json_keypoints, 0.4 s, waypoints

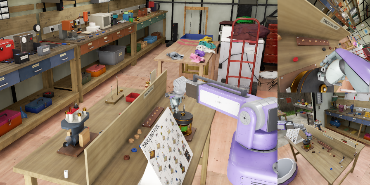R 508 -464 142, -17 -2 -99, 58 -81 -8, 19, tips 15 31 122, 23 65 123, 6 65 123, -9 30 72, -18 31 64. Base. Camera 124 1181 907, 33 -87 -36, -94 -35 0
{"arm": {"points": [528.3, -461.2, 260.5, 496.7, -448.2, 143.8, 519.4, -480.0, 140.7], "thumb": [15.3, 30.6, 122.0], "index": [23.5, 64.7, 122.7], "middle": [6.2, 64.8, 122.7], "ring": [-8.6, 29.6, 72.5], "little": [-18.0, 30.7, 63.8]}, "base": [0.0, 0.0, 0.000]}

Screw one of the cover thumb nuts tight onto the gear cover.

{"arm": {"points": [526.4, -462.9, 262.3, 492.5, -465.3, 146.2, 522.3, -467.5, 141.5], "thumb": [15.3, 35.6, 122.0], "index": [23.5, 61.7, 122.7], "middle": [6.4, 59.8, 122.7], "ring": [-8.6, 31.6, 77.4], "little": [-18.0, 32.7, 70.8]}, "base": [0.0, 0.2, 0.000]}
